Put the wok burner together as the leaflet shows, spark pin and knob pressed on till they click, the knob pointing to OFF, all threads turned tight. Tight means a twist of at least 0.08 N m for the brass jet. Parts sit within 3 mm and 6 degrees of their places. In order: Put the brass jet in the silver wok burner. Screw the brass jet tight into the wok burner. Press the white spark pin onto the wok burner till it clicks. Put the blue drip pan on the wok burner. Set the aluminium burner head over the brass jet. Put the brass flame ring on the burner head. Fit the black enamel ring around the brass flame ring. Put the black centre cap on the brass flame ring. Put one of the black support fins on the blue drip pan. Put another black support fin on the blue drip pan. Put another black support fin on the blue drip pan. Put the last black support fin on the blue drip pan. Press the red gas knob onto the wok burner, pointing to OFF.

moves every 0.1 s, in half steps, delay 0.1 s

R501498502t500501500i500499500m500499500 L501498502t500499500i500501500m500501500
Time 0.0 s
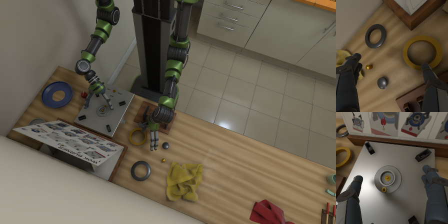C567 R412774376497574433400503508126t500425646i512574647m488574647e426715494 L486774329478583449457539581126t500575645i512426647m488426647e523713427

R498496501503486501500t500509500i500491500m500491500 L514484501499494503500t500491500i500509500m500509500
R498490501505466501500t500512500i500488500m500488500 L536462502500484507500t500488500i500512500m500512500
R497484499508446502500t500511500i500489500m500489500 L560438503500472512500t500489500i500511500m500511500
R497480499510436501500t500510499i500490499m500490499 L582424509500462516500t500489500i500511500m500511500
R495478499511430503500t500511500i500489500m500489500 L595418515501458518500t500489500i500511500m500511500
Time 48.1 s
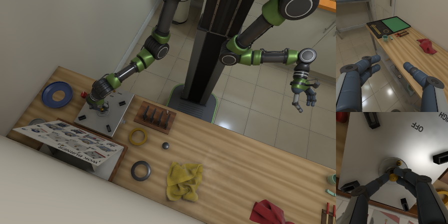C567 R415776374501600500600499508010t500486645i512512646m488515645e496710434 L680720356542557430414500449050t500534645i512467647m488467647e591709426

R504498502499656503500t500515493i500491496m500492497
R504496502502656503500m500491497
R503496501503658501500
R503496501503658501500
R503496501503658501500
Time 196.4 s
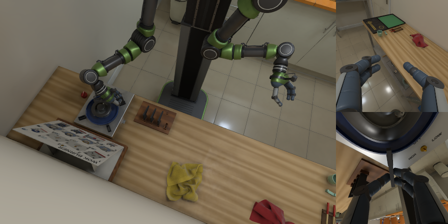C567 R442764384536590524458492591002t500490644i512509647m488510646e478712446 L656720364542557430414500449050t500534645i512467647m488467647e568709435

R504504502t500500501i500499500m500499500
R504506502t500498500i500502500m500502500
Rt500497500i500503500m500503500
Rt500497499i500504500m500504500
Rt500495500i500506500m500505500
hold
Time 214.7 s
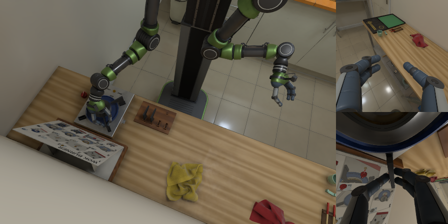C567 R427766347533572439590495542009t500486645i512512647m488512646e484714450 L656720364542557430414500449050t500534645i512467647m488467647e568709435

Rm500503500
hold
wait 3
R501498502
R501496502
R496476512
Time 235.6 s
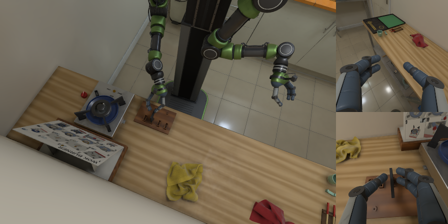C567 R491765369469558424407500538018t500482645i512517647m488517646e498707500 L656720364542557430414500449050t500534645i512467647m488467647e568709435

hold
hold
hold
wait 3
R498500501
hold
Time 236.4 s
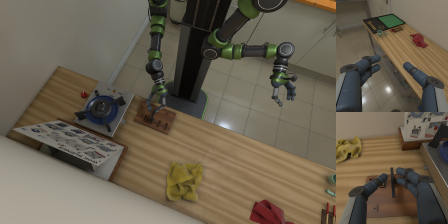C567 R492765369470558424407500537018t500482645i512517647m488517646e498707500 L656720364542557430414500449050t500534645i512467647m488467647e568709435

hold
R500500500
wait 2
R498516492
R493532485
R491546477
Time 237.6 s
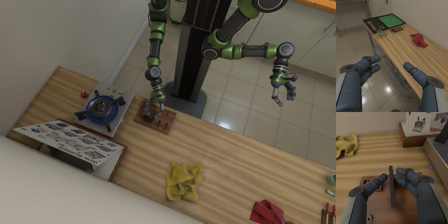C567 R490775364470558424407500537018t500482645i512517647m488517646e498710493 L656720364542557430414500449050t500534645i512467647m488467647e568709435

R499506498
hold
hold
R500500500
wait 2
Rt500504500i500494499m500495500
hold
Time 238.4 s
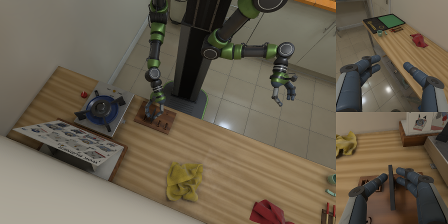C567 R489776364470558424407500537018t500482645i512517647m488517646e498711492 L656720364542557430414500449050t500534645i512467647m488467647e568709435

Rt500504500i500494500
Rt500504500i500495500m500495500
Rt500504500i500496500m500495500
Rt500504500i500495500m500495500
Rt500499500i500499500m500498500
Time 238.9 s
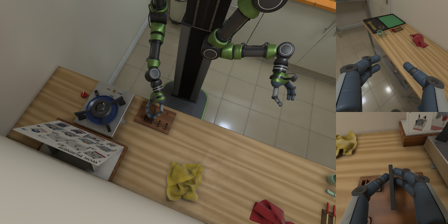C567 R489776364470558424407500537006t500487645i512510647m488510647e498711492 L656720364542557430414500449050t500534645i512467647m488467647e568709435

Rt500506497i500495498m500496498
Rt500513494i500491496m500491496
Rt500518491i500488494m500488494
Rt500516492i500488494
Ri500487494m500487494
R501496502t500515493
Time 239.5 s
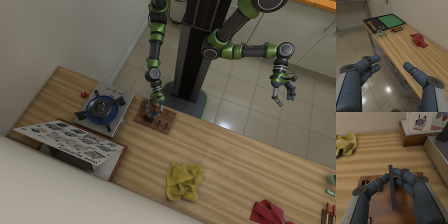C567 R489776364470558424407500537003t500489644i512509646m488509646e498711492 L656720364542557430414500449050t500534645i512467647m488467647e568709435

R501494502
R501488502
R500484500
R500480500
R501478502
R501474502
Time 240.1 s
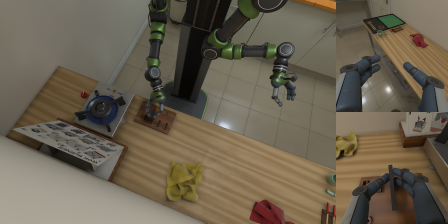C567 R489774364470558424407500537003t500489644i512509646m488509646e498710492 L656720364542557430414500449050t500534645i512467647m488467647e568709435

R501472502
R501472502
R501472502
R501476502498500501500
hold
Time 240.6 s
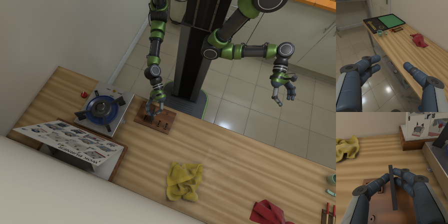C567 R489769364470558424407500537002t500489644i512509646m488509646e499710494 L656720364542557430414500449050t500534645i512467647m488467647e568709435

hold
hold
hold
R491482501500490500500
R480464498500478500500
R466450495500460500500
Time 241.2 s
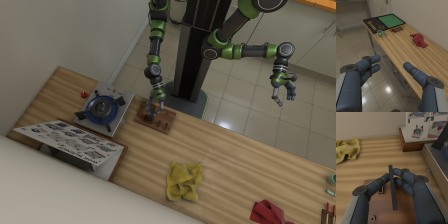C567 R489767364470557424407500536002t500489644i512509646m488509646e499710494 L656720364542557430414500449050t500534645i512467647m488467647e568709435

R456446494500444500500
R445444494500430500500
R433442494498418501500
R416434497496412505500
R398428501491410512500
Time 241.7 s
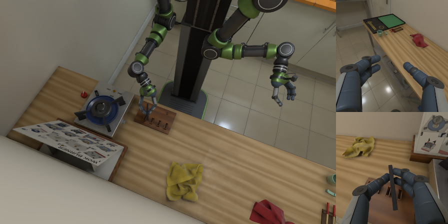C567 R482757362500557418400500500002t500489644i512509646m488509646e506713482 L656721364542557430414500449050t500534645i512467647m488467647e568709435

R383424507480426533500
R377426516467448557500
R389438520459462576500
R406450522462464588500
R425464519471460592500
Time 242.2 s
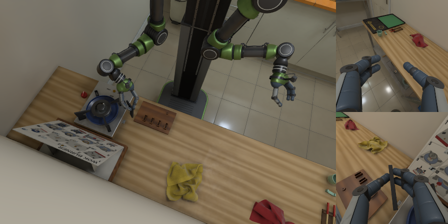C567 R461744363525549417414472457002t500489644i512509646m488509646e494715462 L656720363542557430414500449050t500534645i512467647m488467647e568709435

R439472516480454594500
R449480512490448592500
R454482513496442591500
R459484513505436586500
R462486514510432583500
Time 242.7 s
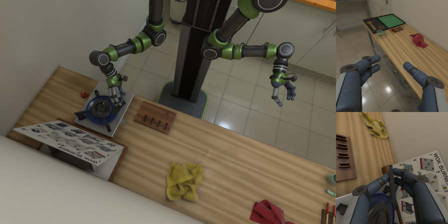C567 R448739366522551417464425445002t500489644i512509646m488509646e492715459 L656720364542557430414500449050t500534645i512467647m488467647e568709435

R465486512520430579500
R468488512526428575500
R468488512533428571500
R468490512539426565500
R466490513547426558500
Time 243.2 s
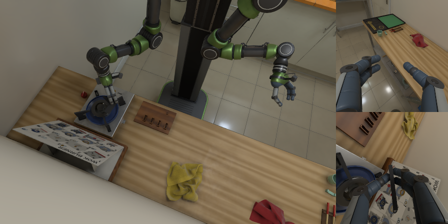C567 R441737368525573436534432435002t500489644i512509646m488509646e487714453 L656720364542557430414500449050t500534645i512467647m488467647e568709435

R463490513554426551500t500514494
R462492514563428544500
R459496518571430537500
R456498520578434525500
R451502523585440514500
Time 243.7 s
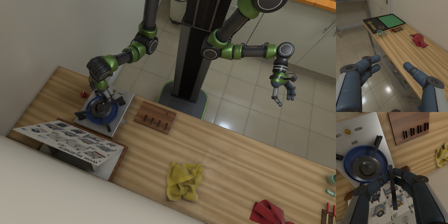C567 R433737372518596480582474448003t500489644i512509646m488509646e481712441 L656720364542557430414500449050t500534645i512467647m488467647e568709435

R447506527592448501500
R441512533594458490500
R438520540595472480500
R435526544592484475500
R436532553583484476500
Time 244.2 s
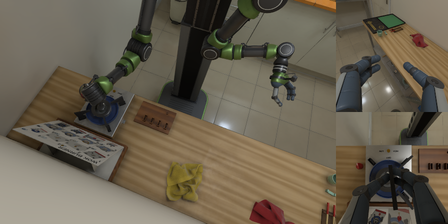C567 R422739378514589544596499473003t500489644i512509646m488509646e473704423 L656721364542557430414500449050t500534645i512467647m488467647e568709435

R437542561568474480500
R443548569548454487500
R453552570526434493500
R465548566512424497500
R476542557503424501500
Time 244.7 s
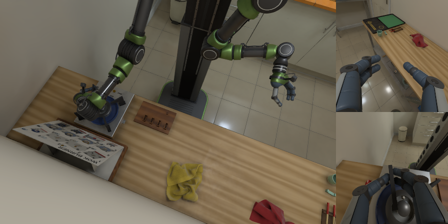C567 R409747390508559581600495493003t500489644i512509646m488509646e467699417 L656720364542557430414500449050t500534645i512467647m488467647e568709435

R483538545501438502500
R491536531498458501500
R494532517500474500500
R498526508m500486493
R500518504500492500500
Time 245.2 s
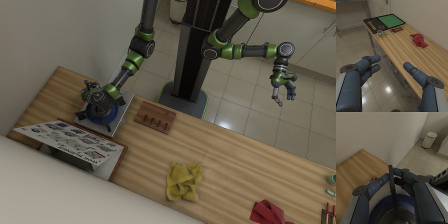C567 R405755399477557579595495531003t500489644i512509646m488509646e478709433 L656720364542557430414500449050t500534645i512467647m488467647e568709435

R500510504
R502506503
hold
hold
hold
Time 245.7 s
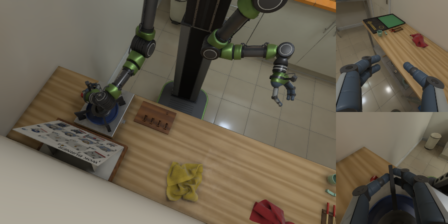C567 R404758399474557578594495535003t500489644i512509646m488509646e479709435 L656720364542557430414500449050t500534645i512467647m488467647e568709435

hold
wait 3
R503496505
hold
hold
hold
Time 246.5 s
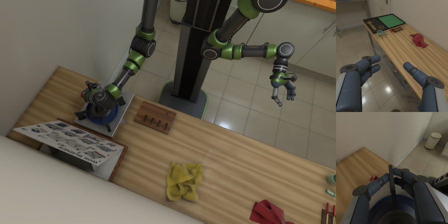C567 R404758399474557578594495535003t500489644i512509646m488509646e479710435 L656720364542557430414500449050t500534645i512467647m488467647e568709435

hold
R503500501
R502504503499502503500
R502508503
R502512503
R501514502
R501514502
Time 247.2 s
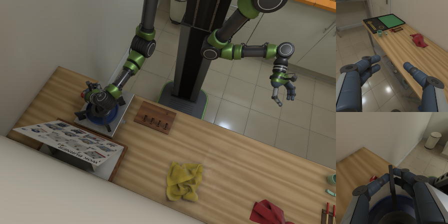C567 R404759400474557578594496534003t500489644i512509646m488509646e479710435 L656720364542557430414500449050t500534645i512467647m488467647e568709435

R501514502
R501514502
R503514501
R503512501
R503512501
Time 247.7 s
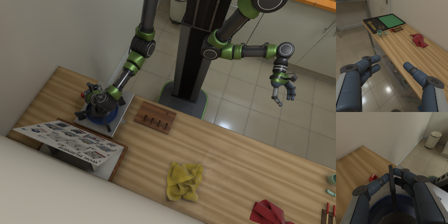C567 R404763400474557578594496534003t500489644i512509646m488508646e478709434 L656720364542557430414500449050t500534645i512467647m488467647e568709435

R501510502
R501510502
R501510502
R501508502
R501506502
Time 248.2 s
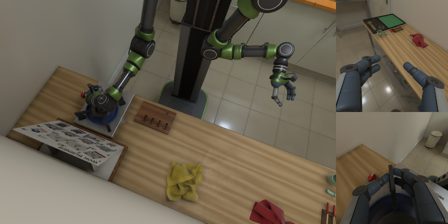C567 R405765400474557578594496534003t500489644i512509646m488508646e478709434 L656720364542557430414500449050t500534645i512467647m488467647e568709435

hold
hold
hold
hold
R500498500
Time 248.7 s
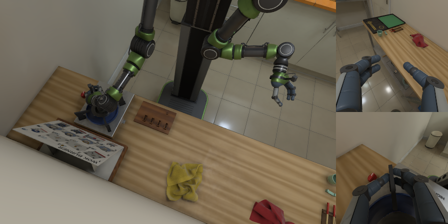C567 R404766400474557578594496534002t500489644i512509646m488508646e478709433 L656721364542557430414500449050t500534645i512467647m488467647e568709435

hold
hold
R501500502t500513494i500486493
R501498502
hold
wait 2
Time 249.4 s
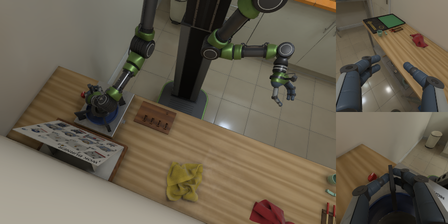C567 R404765399474557578594496534003t500489644i512508646m488508646e478709433 L656720364542557430414500449050t500534645i512467647m488467647e568709435

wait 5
R501500502t500508497i500492497m500491496
R502502503t500501500i500499500m500498500
R502504503t500499500i500501500m500501500
Rt500498500i500502500m500503500
R502504503t500497499i500503499m500504499
Rt500494500i500508500m500508500
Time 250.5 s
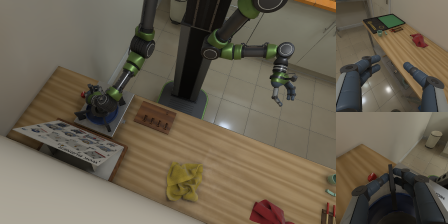C567 R404766400474557578594496534006t500487645i512510647m488510647e478709433 L656720364542557430414500449050t500534645i512467647m488467647e568709435

Rt500484500i500516500m500516500
Rt500481501i500521501m500520501
hold
Ri500510500
hold
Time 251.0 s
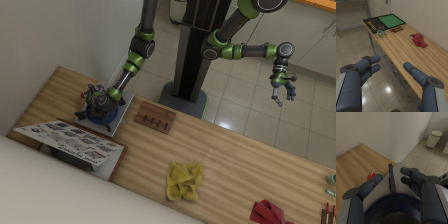C567 R404766400474557578594496534043t500469645i512529647m488529647e478709433 L656720364542557430414500449050t500534645i512467647m488467647e568709435

hold
hold
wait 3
R504488495
R509464480
R509442472497504499500
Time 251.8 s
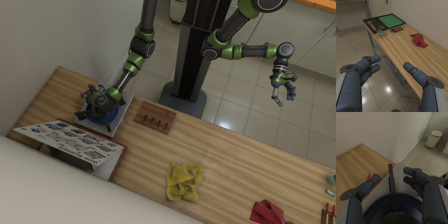C567 R405766399475557578594496534050t500466645i512533647m488532647e478709433 L656720364542557430414500449050t500534645i512467647m488467647e568709435

R499434475492514498500
R488440488486526497500
R476448503482534497500
R468456510477538497500
R462460518476542498500
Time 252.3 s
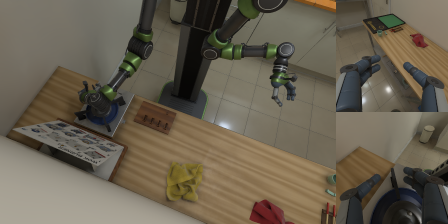C567 R403755396485563576598496522050t500466645i512533647m488532647e475707430 L656721364542557430414500449050t500534645i512467647m488467647e568709435

R457466519476542498500
R455472522474542499500
R452480522475542501500
R452490524474542504500
R452498522474542504500
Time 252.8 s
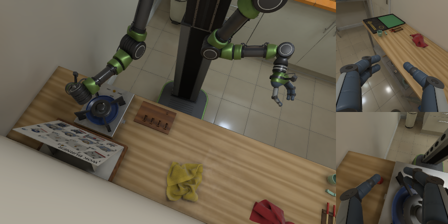C567 R395749399506576565600497494050t500466645i512533647m488532647e466704428 L656720364542557430414500449050t500534645i512467647m488467647e568709435

R453510523475542506500
R457518521476542507500
R461528521477542509500
R466532518477542512500
R473538516477542512500
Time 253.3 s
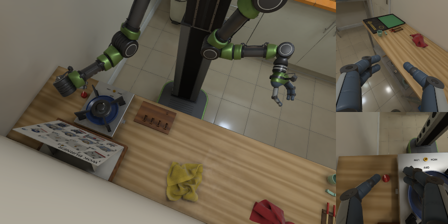C567 R387753403519586548594498466050t500466645i512533647m488532647e457700427 L656720364542557430414500449050t500534645i512467647m488467647e568709435

R476540514478542513500
R480544514478542513500
R482546513479542515500
R486546511480542517500
R487546510481542519500
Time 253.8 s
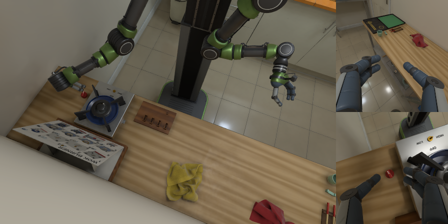C567 R382762405523593528580499441050t500466645i512533647m488532647e452698430 L656720364542557430414500449050t500534645i512467647m488467647e568709435

R491548508482542520500
R493550509484542519500
R495550508485542521500
R497550507485542521500
R497550507486542523500
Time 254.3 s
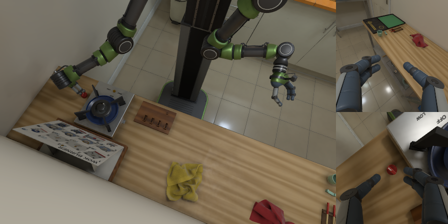C567 R379772406516598511560500420050t500466645i512533647m488532647e451699432 L656720364542557430414500449050t500534645i512467647m488467647e568709435

R499548505487542522500
R500546504490540522500
R502538503492534519500
R502528503495524515500
R502516503496516509500
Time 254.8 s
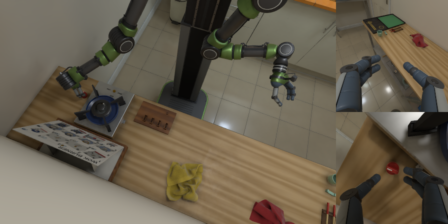C567 R379781406503600501537500407050t500466645i512533647m488532647e452700434 L656720364542557430414500449050t500534645i512467647m488467647e568709435

R501508502
hold
hold
hold
R503512501
R503528501
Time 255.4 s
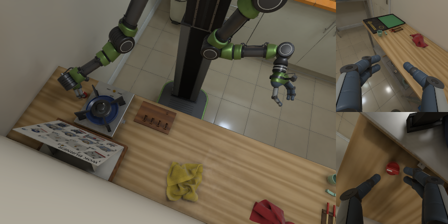C567 R378783406500600500532500405050t500466645i512533647m488532647e453700434 L656720364542557430414500449050t500534645i512467647m488467647e568709435

R504542500
R504546500500498500500
R503540501
R503532501
R501520502
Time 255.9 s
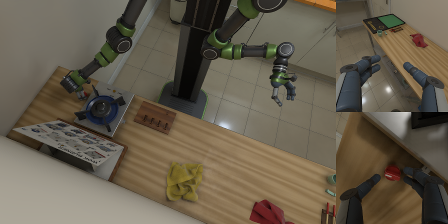C567 R379791406501600500533500405050t500466645i512533647m488532647e449698432 L656720364542557430414500449050t500534645i512467647m488467647e568709435

R503512501
hold
hold
hold
hold
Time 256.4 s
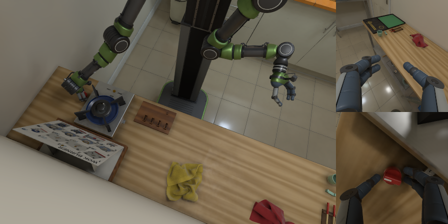C567 R379794406500600500533500406050t500466645i512533647m488532647e447696431 L656720364542557430414500449050t500534645i512467647m488467647e568709435

Rt500505500i500495500m500495500
hold
Rt500505500i500495500m500495500
Rt500505500i500495500m500494500
Rt500505500i500495500m500494500
Rt500505500i500495500
Rt500505500i500495500m500494500
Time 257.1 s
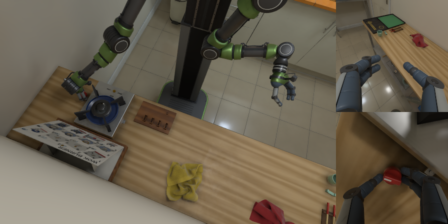C567 R379794406500600500533500406036t500473645i512526647m488526647e447696431 L656720364542557430414500449050t500534645i512467647m488467647e568709435

Rt500501500i500499500m500498500
Rt500516494i500488496m500487496
Rt500531485i500476490m500476490
Rt500540477i500468485m500468485
R501498502t500537479i500468486
R504480502i500467486m500467485
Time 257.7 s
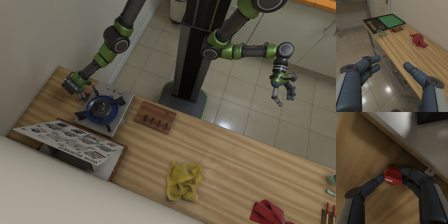C567 R379794406500600500533500406029t500478644i512524646m488523646e447696431 L656720364542557430414500449050t500534645i512467647m488467647e568709435

R508448502
R520406502
R534370503
R546358503498508501500
R549368503498520501500
